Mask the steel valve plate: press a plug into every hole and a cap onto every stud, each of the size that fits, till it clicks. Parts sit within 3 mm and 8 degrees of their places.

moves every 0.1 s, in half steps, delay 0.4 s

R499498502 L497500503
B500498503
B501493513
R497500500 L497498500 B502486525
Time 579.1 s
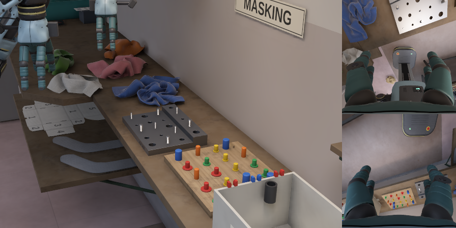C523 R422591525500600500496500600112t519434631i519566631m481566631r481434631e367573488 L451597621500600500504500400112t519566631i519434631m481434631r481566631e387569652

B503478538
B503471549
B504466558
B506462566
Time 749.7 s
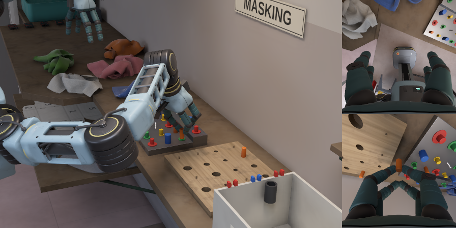C523 R507641568530590531427501569006t519489631i519511631m481506628r481494628e469610480 L430597640500600500567500425112t519566631i519434631m481434631r481566631e360569624

R439504606502482501500i500487494m500494497r500506497
R448510587502486501500
R466516561502490501500
R478516534
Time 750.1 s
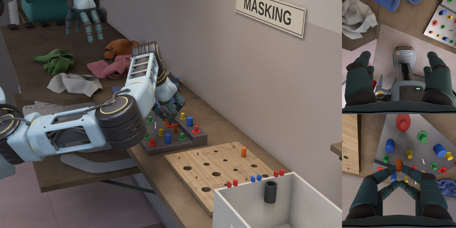C523 R497641585528590534422501562006t519489631i519511631m481506628r481494628e472606490 L430597640500600500567500425112t519566631i519434631m481434631r481566631e360569624

R490512515501496498500i500488495m500495498r500505498
R495504506501498498500t500504499i500492497m500499500r500501500
Ri500494498m500501501r500499501
hold
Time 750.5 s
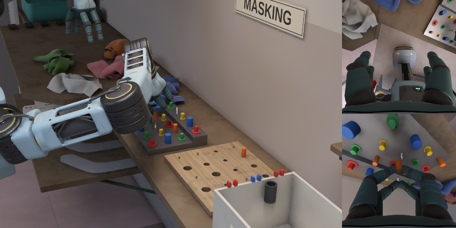C523 R490643599524590536417500556006t519489631i519511631m481506628r481494628e473603503 L429597641500600500567500425112t519566631i519434631m481434631r481566631e360569624

Rt500504499
Rt500503499i500495498m500501500r500499500
R498500499
R500504500
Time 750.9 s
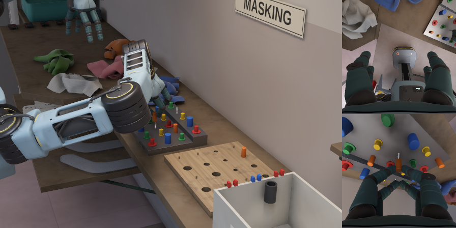C523 R489645600524590536417500555007t519488631i519511631m481507629r481493629e474603504 L429597640500600500567500425112t519566631i519434631m481434631r481566631e360569624

R500508500
R499512502
R497516500
R497520500
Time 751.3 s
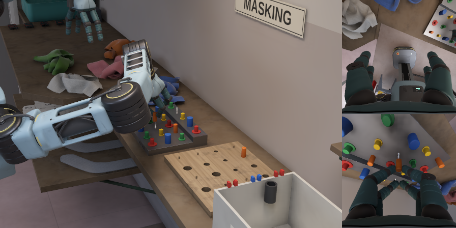C523 R489645600524590537417500555008t519488631i519512631m481508629r481492629e474603504 L429597640500600500567500425112t519566631i519434631m481434631r481566631e360569624

R498522499
R498522499
R497516500
hold
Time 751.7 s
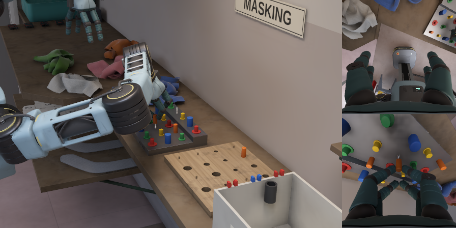C523 R489647600524590536417500555008t519488631i519512631m481508629r481492629e474604504 L429597640500600500567500425112t519566631i519434631m481434631r481566631e360569624

hold
hold
hold
R498500499t500502499i500497499
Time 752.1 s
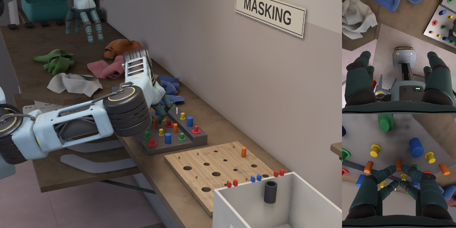C523 R489651600524590537417500555008t519488631i519512631m481508629r481492629e474605504 L430597640500600500567500425112t519566631i519434631m481434631r481566631e360569624

Rt500501500i500499500
R498498499t500498500i500502500m500502500r500498500
R498494499t500495500i500504500m500505500r500495500
R498482499t500492500i500507500m500508501r500492501
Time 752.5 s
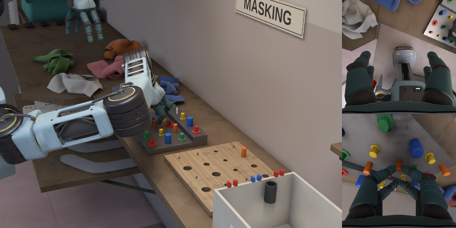C523 R489651600524590537417500555008t519488631i519512631m481508629r481492629e474605504 L430597640500600500567500425112t519566631i519434631m481434631r481566631e360569624

R501470496t500494500m500508501r500492501
R513468488t500497500i500504500m500506501r500494501
R523478480i500501500m500504501r500496501
R521498481
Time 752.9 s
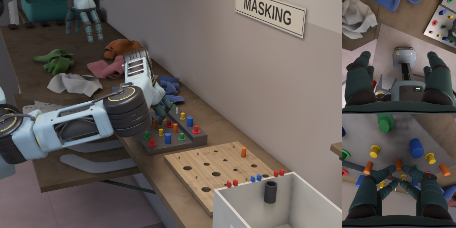C523 R489650600524590536417500555016t519483631i519516631m481512630r481488630e474605504 L430597640500600500567500425112t519566631i519434631m481434631r481566631e360569624

R514516491e500500494
R504528498e502504501
R502536501r500499500
R503538503
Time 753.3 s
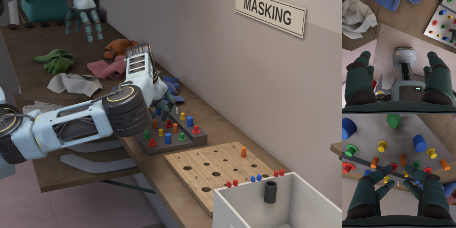C523 R492646598524590537417500555023t519480631i519519631m481518631r481482631e474605503 L429597640500600500567500425112t519566631i519434631m481434631r481566631e360569624

hold
Rm500501500
hold
Ri500503504
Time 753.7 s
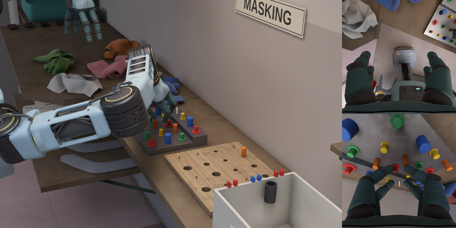C523 R492647598524590538417499555021t519480631i519518629m481518631r481481631e474605502 L429596641500600500567500426112t519566631i519434631m481434631r481566631e360569624

Ri500503505
R505520497i500504505
R505502497i500504506
R519486487497502495500i500505505
R542472470498506496500i500504504
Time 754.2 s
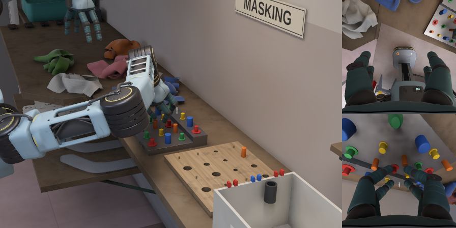C523 R492648599523590538417498555020t519480631i519517628m481519631r481481631e474605502 L429597641500600500567500426112t519566631i519434631m481434631r481566631e360569624

R566468451500510494500
R582470433500514497500i500498499
R592482424500518497500i500497498
R599492419498518499500
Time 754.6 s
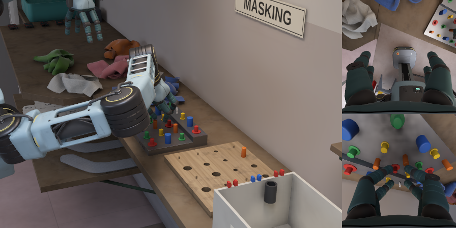C523 R494647597523590536417499556026t519480631i519522633m481519631r481481631e474605501 L429597641500600500567500425112t519566631i519434631m481434631r481566631e360569624

R603498418498518499500i500499498e495510466
R603500418500518500500e493508468
R602498419501520498500
R601498418500520497500
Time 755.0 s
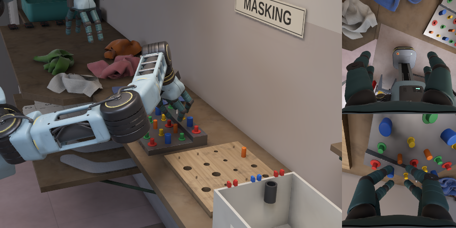C523 R508642587527590534422500562023t519480631i519520633m481519631r481481631e473607494 L429596640500600500567500425112t519566631i519434631m481434631r481566631e360569624

R602498419500520497500
R602500419498520499500
R599502422498518499500
R590506427498516499500
